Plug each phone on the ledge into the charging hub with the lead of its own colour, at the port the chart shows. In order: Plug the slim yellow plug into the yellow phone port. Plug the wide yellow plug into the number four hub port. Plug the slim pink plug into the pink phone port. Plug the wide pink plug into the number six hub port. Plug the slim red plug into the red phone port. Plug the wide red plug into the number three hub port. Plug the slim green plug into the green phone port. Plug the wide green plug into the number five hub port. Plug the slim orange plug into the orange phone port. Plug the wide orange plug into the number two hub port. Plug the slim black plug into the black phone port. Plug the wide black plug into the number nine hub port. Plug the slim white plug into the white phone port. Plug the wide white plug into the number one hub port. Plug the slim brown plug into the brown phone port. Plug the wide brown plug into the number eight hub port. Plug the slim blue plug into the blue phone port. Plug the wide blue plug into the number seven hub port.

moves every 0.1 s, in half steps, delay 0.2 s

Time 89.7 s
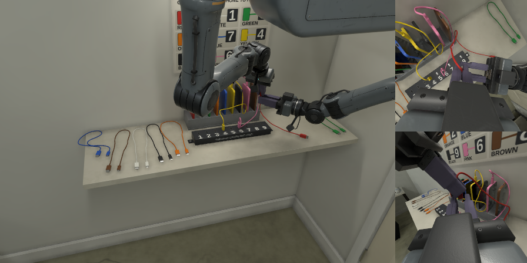C533 R561640520413500549549500587025e653581441 L562634521525586544587499451006e499586422

R507500495
R522500488
R542506481497500494500
R556518481492498482500
R555524488488498472500
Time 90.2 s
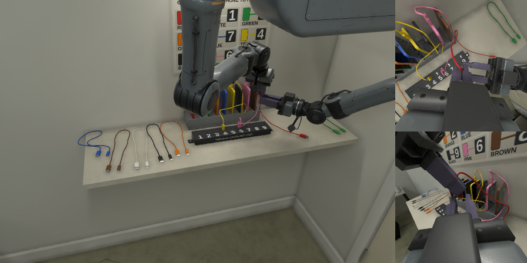C533 R566640518413502549549500587022e657580439 L562634521525586544587499451006e499586422

R541526497486498468500 L500500500
R531528502486496468500
R530530506485496467500
R531530507485498467500
R530528503485496467500
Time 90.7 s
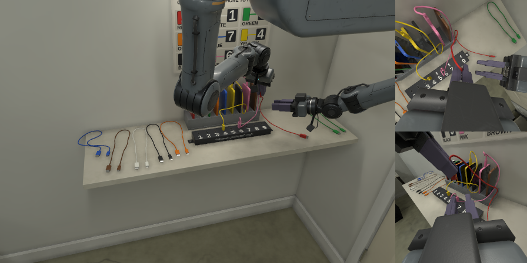C533 R576647517416530545546498589022e668574438 L562634521525586544587499451006e498586421

R530528503485496467500
R531528505485498467500
R531528505485498467500
R531526505485496467500
R533526506485496467500
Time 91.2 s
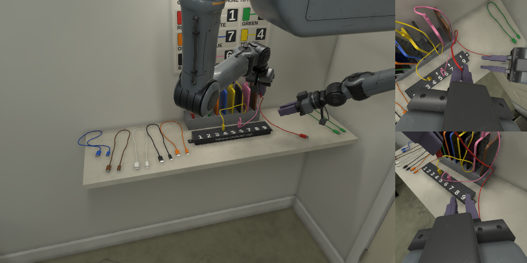C533 R585655518429561536543497590022e673570444 L562634521525586544587499451006e498586421

R533526503485496467500
R533526503485498467500
R534526504485498467500
R535526503485496467503
R535524503485496467500
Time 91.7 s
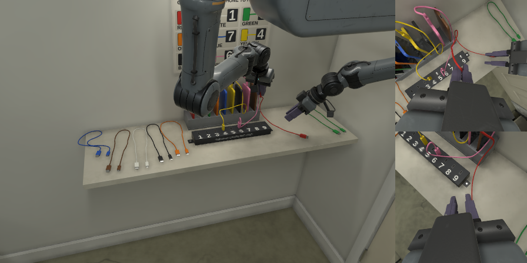C533 R594662519452584524540497592022e673570453 L562634521525586544587499451006e498586421

R533522503485498467500
R534522502485498467500
R534522502485496467503
R534522502485496467503
R527518503486498471503
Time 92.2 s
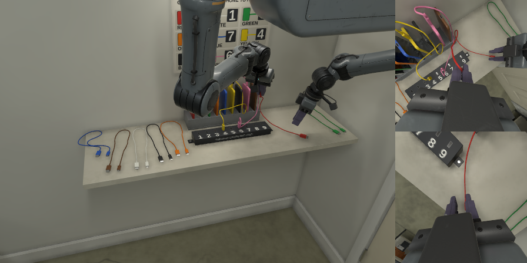C533 R605669520483598508536498593022e666572463 L562634521525586544587500451006e498586421

R520512502489498479500
R513506501494498489500
hold
R500502500
hold
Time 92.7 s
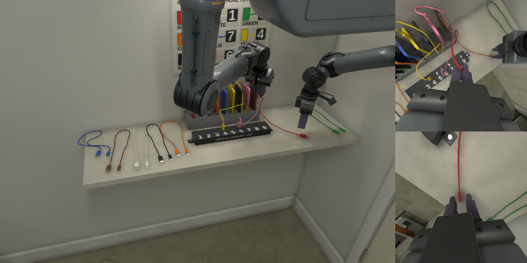C533 R610672520499600500534500594025e660573469 L562634521525586544587499451006e498586421

hold
hold
R505506494501504499500
R515514487501510499500
R526528478499516499500
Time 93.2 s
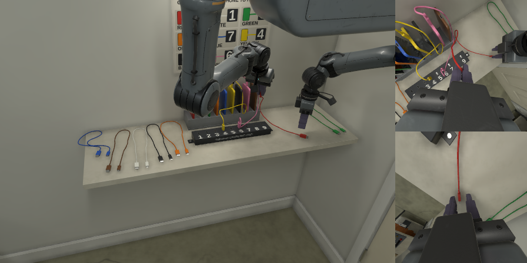C533 R610673520500600500535500594025e660573469 L562634521525586544587499451006e498586421

R533538476500520500500
R523538481500514500500
R514534488500506500500
R504528498
R501520499500502500500
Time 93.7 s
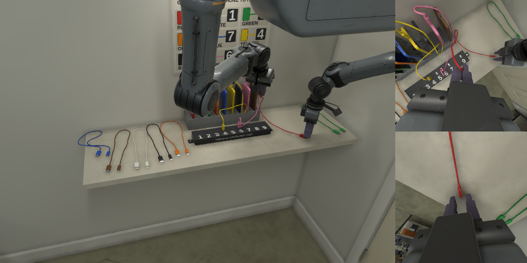C533 R616682515500600500547500588025e661574465 L562634521525586544587499451006e499586421

R500510500
hold
hold
R500500500500500500475
hold
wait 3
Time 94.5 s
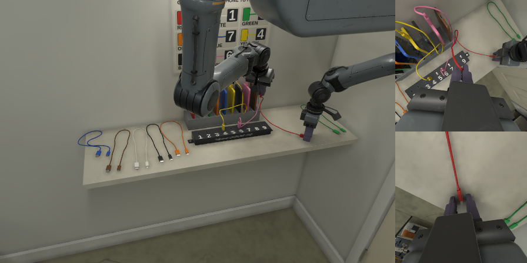C533 R617685515500600500547500588025e660575465 L562634521525586544587499451006e498586421

hold
hold
hold
R500496500
R500482500
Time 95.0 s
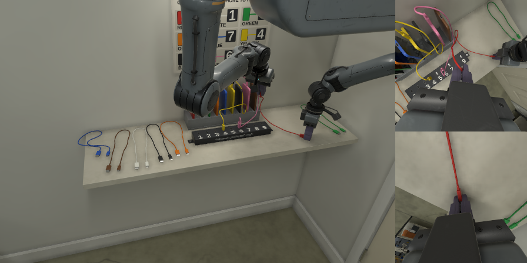C533 R617685515500600500547500588007e660575465 L562634521525586544587499451006e498586421

R497464500501498501500
R485442502500496508500
R468430503501492517500
R455442504504488525500
R445462503504486531500 L497500500
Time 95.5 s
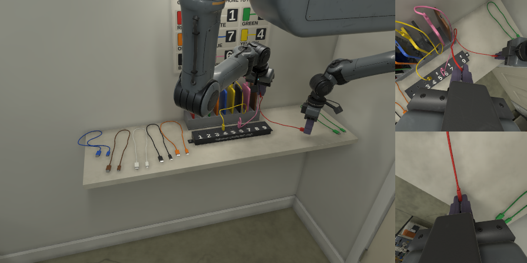C533 R613673515494600501544502590007e665572463 L562634521525586544587499451006e499586421

R439470504504484534500 L484498496500494500500
R439472504504484534500 L466494496501488501500
R441474502504486534500 L437494491503482500500e457500476
R442472504506486535500 L415490489504476498500e445498465
R441472502506484535500 L402488488506472500500e443494458
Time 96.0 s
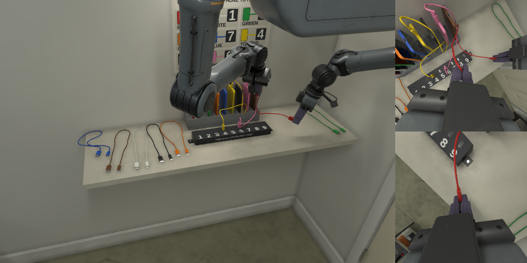C533 R597664516464593502529509595007e668571462 L554633520521586546591500459006e493586418

R442472504505484532500 L402490488506470500500
R442470504505486532500 L402490488506468500500
R442470504504486534500 L399488488506468500500
R443470502504484534500 L399488491506470500500
R443470502505484532500 L399492497504470498500
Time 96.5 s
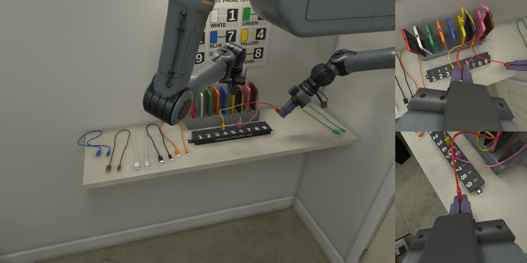C533 R580655517434575498510511599007e665573462 L524630516506583555599501489006e479584407

R443470502505486532500 L404496518501468499500
R446470502504486534500 L414500540497468500500
R448468503504484534500 L432504565494472500500
R446468502505484532500 L448508577492476500500
R448468501505486532500 L463510572492482500500
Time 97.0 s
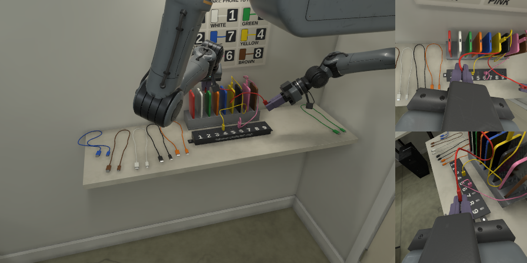C533 R566647517416554491494507600007e658575468 L503629524492583555599500515006e479584408

R450472500504486531500 L473508562493486499500
R462478500502488524500 L483506542496490499500
R475484501502492515500 L490502526497494500500
R489492498502496507500
L499500501500498500500
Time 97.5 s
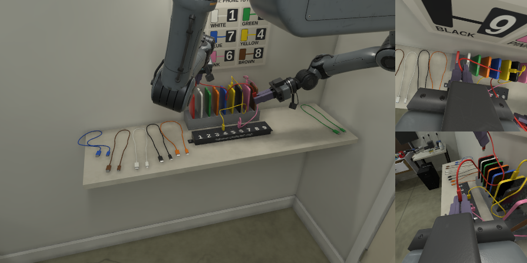C533 R554640518407532483482501598007e649576476 L496631538486587548596500527006e484584423

hold
hold
hold
L497506500
L494512500
L490520499
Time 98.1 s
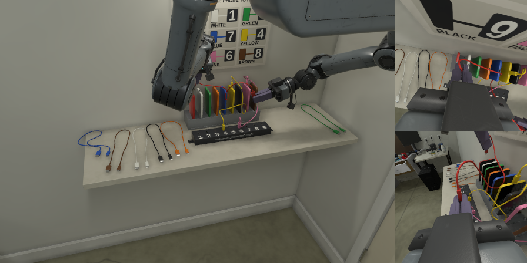C533 R554640518407532482481500598007e648576476 L495632538486587548596500528006e484584423

L489526500501502499500
L489522503
L492512509
L493504513
L498502511
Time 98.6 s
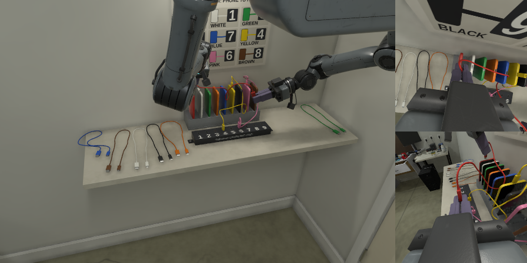C533 R554640518407532482481500598007e648576476 L493637539487586549596500527006e485584423

L497504506
L499504501
L500504500
L501506501
L500506500
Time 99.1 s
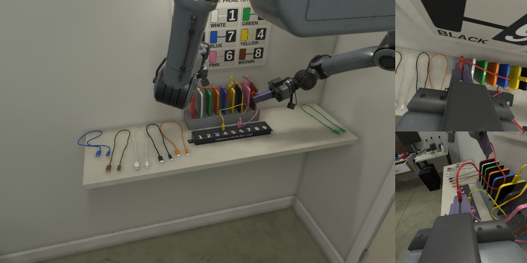C533 R554640518407532482481500598007e648576476 L492638541487586549596500527006e485584425

L500510500
L499512499
L499512499
L500512497
hold
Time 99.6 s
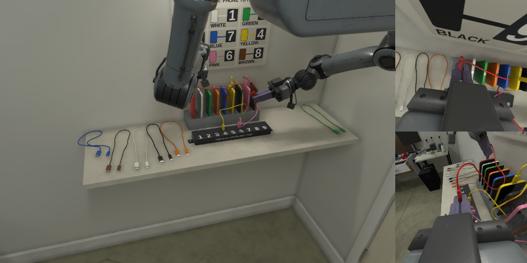C533 R554640518407532482481500598007e648576476 L492639541487586549596499527006e485584425

L500510497
L500510497497500500500
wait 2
L500512497
L500516497
L500516497
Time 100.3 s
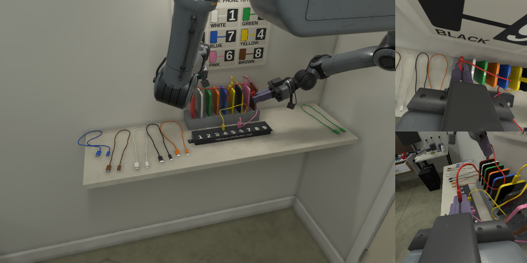C533 R554640518407532482481500598007e648576476 L492639541487586549596500527006e485584425

L500514497
hold
hold
L500508497
L500504497
hold
hold
L500502497499500499515
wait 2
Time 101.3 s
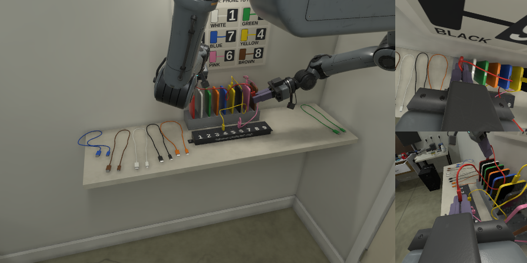C533 R554640518407532482481500598007e648576476 L492640541487586549596500527006e485584425

L501504499499500501500
hold
hold
L500490497
L504476487
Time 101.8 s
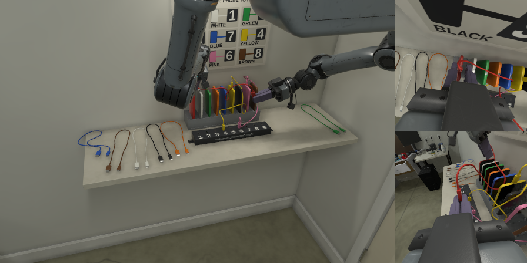C533 R554640518407532482481500598007e648576476 L492640541487587548596500527021e485584425

L509466470503502500500
L514462447503508500500
L520466426506514500500
L526474413510520501500e468496402
L532482418511528502500
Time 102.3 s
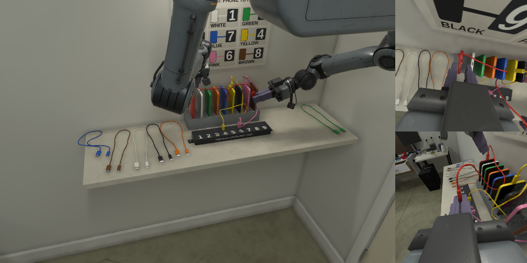C533 R554640518407532482481500598007e648576476 L494632532489586550597499523021e483585413

L537486436511534500500
L542492460508536497500
L543494477507536498500
L541494489506536497500
L541496494507536495500
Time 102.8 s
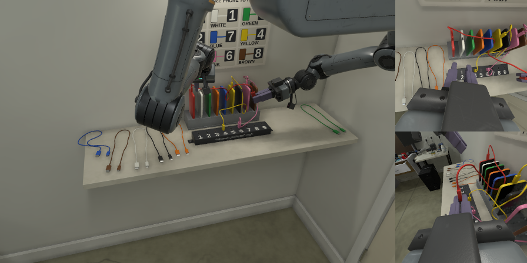C533 R554640517407532482481500598007e648576476 L504628515505580559600498494021e479583395

L541498500505538494500
L541498503504538496500
L540498504504536496500
L540500504504536496500
L540498504504538496500
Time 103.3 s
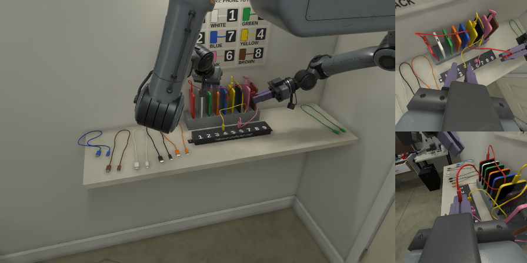C533 R554640518407532482481500598007e648576476 L516627514528577558591496460021e477583399

L540496504506538497500
L540498504506538497500
L540498504504538496500
L540496504504536496500
L538498503504536496500
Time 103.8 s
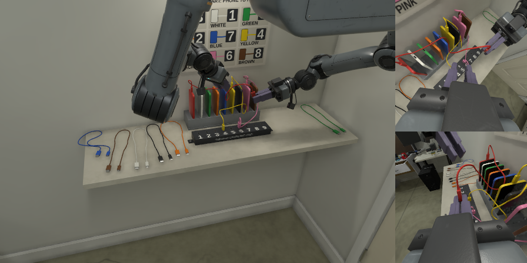C533 R554640517407532482481500598007e648576476 L527627515550573547571497430021e474582411

L538498500503538497500
L538496503503538497500
L540498504506536497500
L541500503506536497500
L544508500504534496500
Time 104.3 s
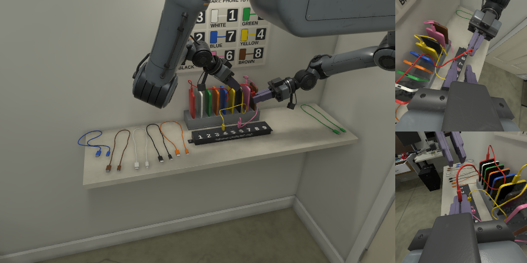C533 R554640518407532482481500598007e648576476 L538626516566569529542498409021e473580426

L550518505503528497500
L547526505501518499500
L540528504
L527526503500502500500
L520520505
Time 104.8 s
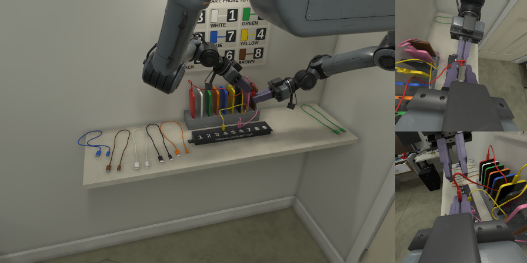C533 R554640518407532482481500598007e648576476 L550630517573567514519500402021e479578438

L513512504
hold
hold
L499500501500500500479
hold
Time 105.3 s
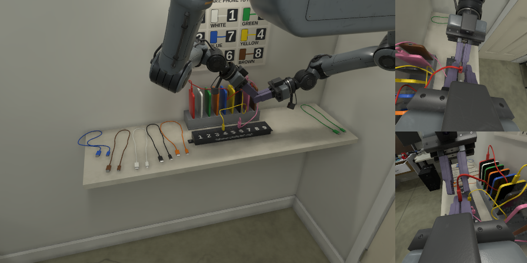C533 R554640518407532482481500598007e648576476 L554634518573567514518500402021e481578439

hold
hold
hold
hold
hold
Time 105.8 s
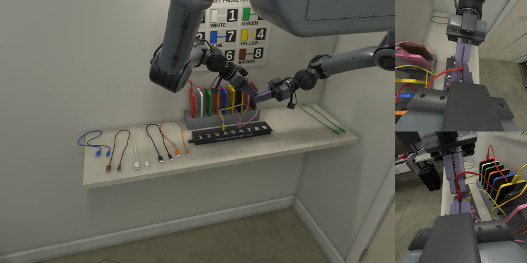C533 R554640518407532482481500598007e648576476 L554634518573567514518500402007e481578439

hold
Re491506495
Re481512488
Re474516484
Re471516484 L500500500
Re470514486
Re468514487
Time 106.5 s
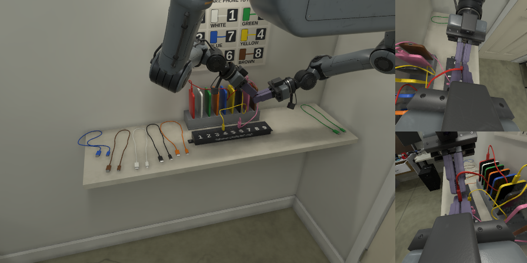C533 R554640518407532482481500598007e643579473 L554634518573567514518500402007e481578439

Re470512488
hold
hold
hold
R500500500500500500519
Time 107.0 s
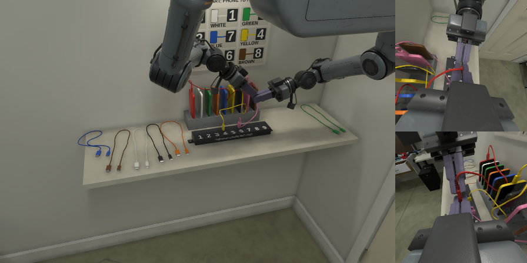C533 R554640518407532482481500598007e638581471 L554634518573567514518500402007e481579439

hold
hold
hold
hold
hold
R504498501500500500494
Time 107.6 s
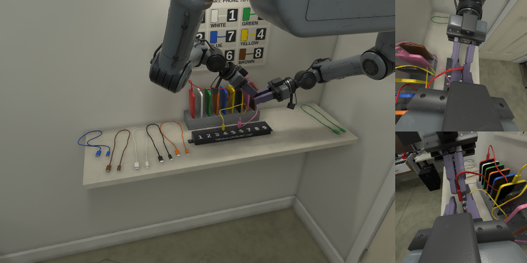C533 R554640517407532482481500598026e638581471 L554634518573567514518500402007e481579439

R520494505
R541490508499502499500e538490500 L501498501500498500500
R564496513494510492500e569486488 L504488504501492499500
R580508514491518483500e581482474 L507476507503486497500
R574518511489522479500e564488464 L510460510504476496500
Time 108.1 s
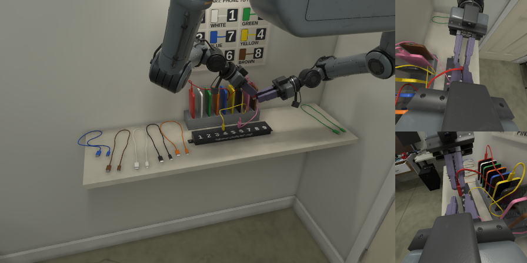C533 R562639520407534485485502599020e646579470 L554633518573566516521500402007e481579438

R563524512486524476500 L512446517505468494500
R558528511485526475500 L513440518505464494500
R561528510488526475500 L513438518507464493500
R561528510488524475500 L513440518507464493500
R560528509486524474500 L511440518507464493500
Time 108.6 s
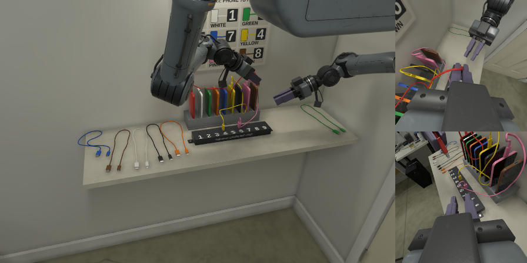C533 R581645523415553500509515598020e659577459 L558618522568562539548503412007e484584425

R561528510486526474500 L512438519507462493500
R560528509486526476500 L512440517507462493500e545512454
R561528508486526476500 L510440515507464493500
R563528509486524474500 L506440514505464494500
R563528509486524474500 L502444507505464494500
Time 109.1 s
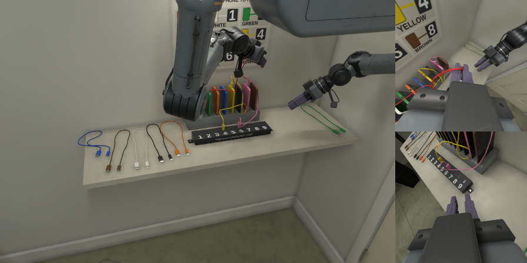C533 R598653525432572510537523590020e665575453 L561602527554554564575503434007e494587413

R563526509486526474500 L497448500508462494500
R562526506488526475500 L488456489508462494500
R562526506488524475500 L478464474507464495500
R562526506486524474500 L461480453508466497500
R562526506486526474500 L445498436507468498500
